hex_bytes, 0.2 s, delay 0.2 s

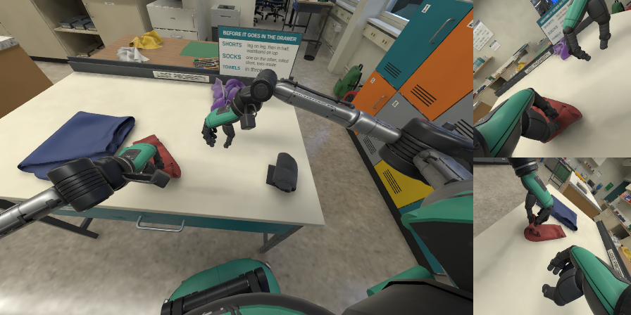R -34 365 339, 1 100 -1, -98 1 19, 28, tips 15 25 124, 21 68 126, 4 68 126, -13 69 122, -27 70 109. L -205 395 256, 0 98 20, 2 20 -98, 2, tips 17 -36 125, 22 -52 126, 9 -52 126, -13 -47 122, -28 -49 109. Base. Head -17 41. Camera 1226, 5 79 62, 100 -6 0

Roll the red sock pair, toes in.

800800800800800800B648008008008008008008008008008008008008008008007F57C87B778B807798FFF800800800800800800800800800800800800800800800800800800800800
